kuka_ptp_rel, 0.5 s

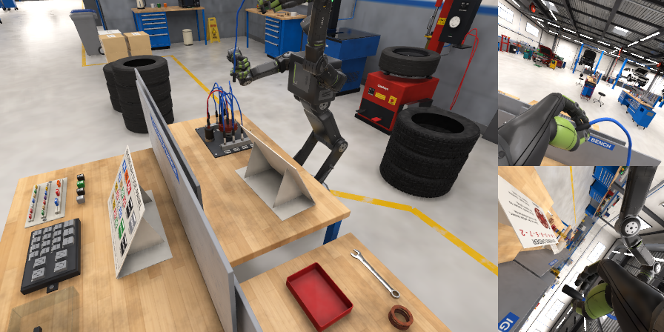R joints 74 10 -39 84 88 -53 -108, 578 108 1297, 78 62 -10, -62 78 -5, 23, tips 15 28 125, 24 66 126, 6 66 126, -10 41 66, -21 39 59. L joints 118 21 -1 52 32 -97 47, 551 306 1604, 55 -71 -45, -84 -49 -25, 10, tips 15 -34 124, 24 -58 125, 7 -60 125, -10 -43 56, -22 -42 51. Torso joints 457. Base. Camera 1115 1296 1708, -37 -72 -59, -89 46 0

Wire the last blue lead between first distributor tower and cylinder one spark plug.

R: PTP_REL {A1 -0.66, A2 -0.03, A3 0.46, A4 -0.11, A5 0.38, A6 0.62, A7 -1.37}
R: GRIP(0.0)
R: SET_thumb({thumb_x -0.9, thumb_y 3.4, thumb_z 0.1})
R: SET_index({index_x 0.0, index_y -6.1, index_z 0.1})
R: SET_middle({middle_x 0.0, middle_y -8.2, middle_z 0.1})
L: GRIP(0.0)
